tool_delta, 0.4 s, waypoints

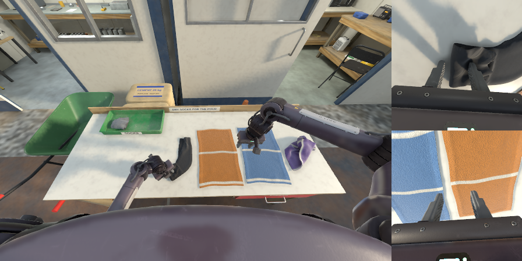R 254 608 335, 0 100 9, -100 -1 4, 50. L -165 800 247, 12 99 9, 76 -15 63, 43. Base. Head 0 54. Camera 1639, 0 81 58, 100 0 0

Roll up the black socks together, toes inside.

R500500500 L499503503497501499489 B500500500
